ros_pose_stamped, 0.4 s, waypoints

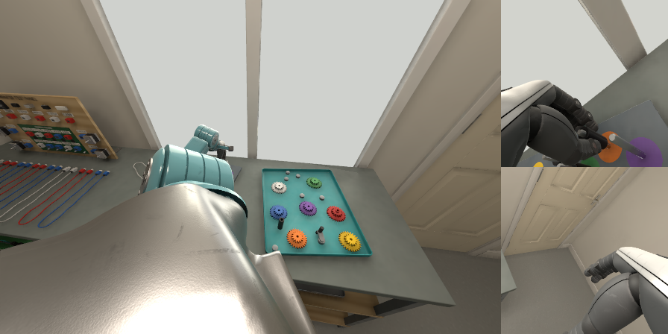R 459 -111 506, 0 0 -100, 100 0 0, 96, tips 15 -12 123, 21 106 124, 4 106 125. L 162 713 66, 0 0 -100, -35 -94 0, 9, tips 15 -33 124, 24 -57 125, 6 -58 125. Base. Head 71 42. Camera 93 80 576, 24 71 -66, 95 -32 0
right_pose: {position: {x: 0.4591, y: -0.1110, z: 0.5056}, orientation: {x: -0.707, y: -0.707, z: 0.000, w: 0.000}}
right_gripper: {position: 0.0960}
right_thumb: {thumb_x: 0.0150, thumb_y: -0.0120, thumb_z: 0.1231}
right_index: {index_x: 0.0212, index_y: 0.1056, index_z: 0.1243}
right_middle: {middle_x: 0.0040, middle_y: 0.1063, middle_z: 0.1253}
left_pose: {position: {x: 0.1621, y: 0.7128, z: 0.0663}, orientation: {x: -0.984, y: 0.179, z: 0.001, w: 0.000}}
left_gripper: {position: 0.0089}
left_thumb: {thumb_x: 0.0145, thumb_y: -0.0335, thumb_z: 0.1245}
left_index: {index_x: 0.0240, index_y: -0.0569, index_z: 0.1254}
left_middle: {middle_x: 0.0063, middle_y: -0.0578, middle_z: 0.1251}
base: {forward: 0.0000, left: 0.0000, turn_left: 0.000}
head: {pan: 1.243, tilt: 0.727}

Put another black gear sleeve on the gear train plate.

right_pose: {position: {x: 0.4585, y: -0.1106, z: 0.5053}, orientation: {x: -0.707, y: -0.707, z: 0.000, w: 0.000}}
left_pose: {position: {x: 0.1620, y: 0.7130, z: 0.0485}, orientation: {x: -0.984, y: 0.178, z: -0.001, w: 0.000}}
left_gripper: {position: 0.0076}
left_thumb: {thumb_x: 0.0145, thumb_y: -0.0324, thumb_z: 0.1245}
left_index: {index_x: 0.0240, index_y: -0.0580, index_z: 0.1254}
left_middle: {middle_x: 0.0063, middle_y: -0.0589, middle_z: 0.1251}
base: {forward: 0.0002, left: 0.0002, turn_left: -0.001}
